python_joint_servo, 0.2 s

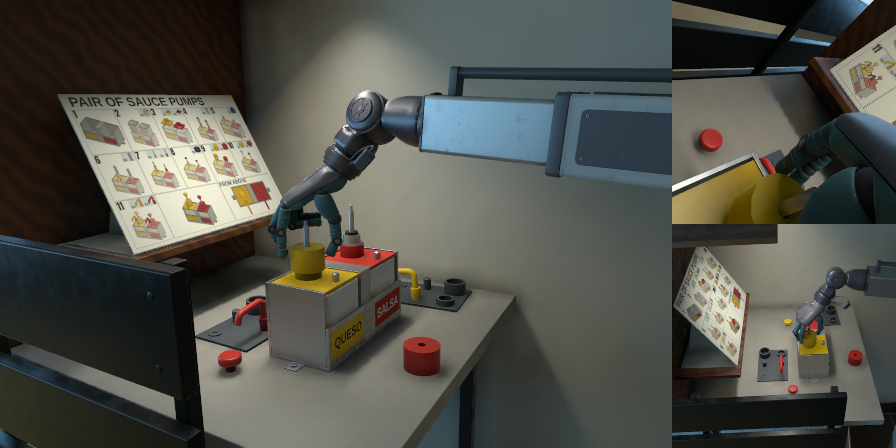R joints 14 94 153 22 -64 -40, 760 -106 171, 0 -2 -100, 94 35 -1, 62, tips 15 10 122, 23 86 123, 7 86 123, -9 31 78, -18 32 70. Torso joints 705. Base. Camera 385 603 388, 40 -89 -22, -91 -41 -3
arm.servo_j([0.249, 1.644, 0.153, 0.377, -1.119, -0.692])
arm.gripper.move(0.062)
arm.move_thumb(0.015, 0.010, 0.122)
arm.move_index(0.023, 0.086, 0.123)
arm.move_middle(0.007, 0.086, 0.123)
arm.move_ring(-0.009, 0.031, 0.078)
arm.move_little(-0.018, 0.032, 0.070)
torso.move(0.705)
base.move(0.000, 0.000, 0.000)

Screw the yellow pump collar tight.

arm.servo_j([0.291, 1.639, 0.190, 0.563, -1.320, -1.105])
arm.move_middle(0.007, 0.086, 0.122)
arm.move_little(-0.017, 0.032, 0.071)
